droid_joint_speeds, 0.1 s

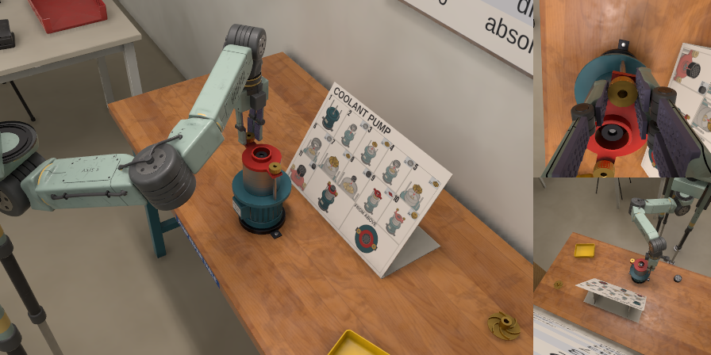R joints 45 106 -76 91 -73 103 -60, 743 22 985, 0 0 -100, 94 33 0, 26. Torso joints 613. Base. Camera 390 -959 1809, 28 68 -68, 93 -38 0

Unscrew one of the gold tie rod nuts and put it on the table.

[0.04, -0.04, 0.07, 0.09, -0.08, -0.01, -2.23, 0.81, -0.002, 0.000, 0.000, 0.00]
